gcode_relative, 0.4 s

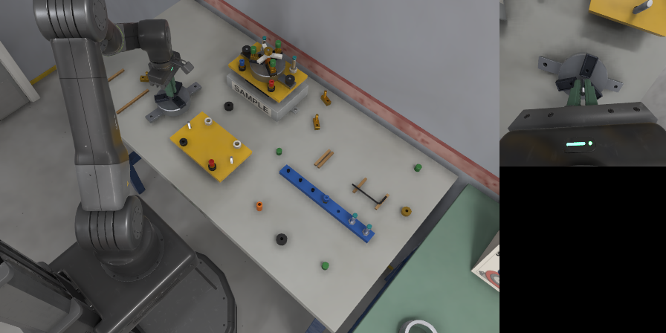R 458 301 69, 0 0 -100, -94 -35 0, 7. Base. Camera 34 -464 1068, 35 35 -87, 69 -72 -1

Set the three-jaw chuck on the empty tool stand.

G91 G1 X-7.9 Y-39.5 Z60.3 A0.2 B0.1 C17.1 S0.4
